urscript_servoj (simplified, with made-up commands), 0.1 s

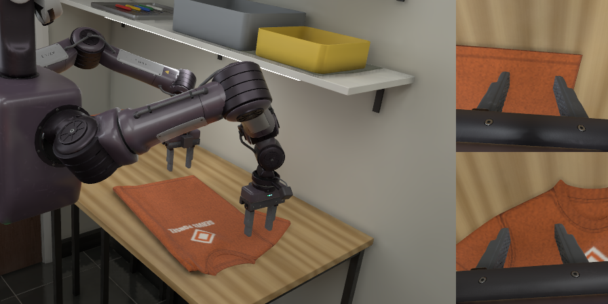R joints -52 141 31 95 -54 25 62, 521 -310 63, 0 0 -100, -98 22 0, 57. L joints 107 7 -128 60 -66 31 42, 612 97 63, 0 0 -100, 98 -22 0, 56. Torso joints 651. Base. Camera -406 -981 722, 70 61 -37, 68 -72 10
right: servoj([-0.9159, 2.4648, 0.5326, 1.6567, -0.9369, 0.4391, 1.0794])
right: rq_move(124)
left: servoj([1.8628, 0.1164, -2.2263, 1.0525, -1.1544, 0.5475, 0.7367])
left: rq_move(126)
set_torso([0.651])
set_base([0.000, 0.000, 0.0000])

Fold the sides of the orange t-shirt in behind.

right: servoj([-0.9198, 2.4644, 0.5331, 1.6591, -0.9339, 0.4344, 1.0824])
left: servoj([1.8581, 0.1180, -2.2263, 1.0536, -1.1511, 0.5427, 0.7380])
set_base([0.000, 0.000, 0.0004])
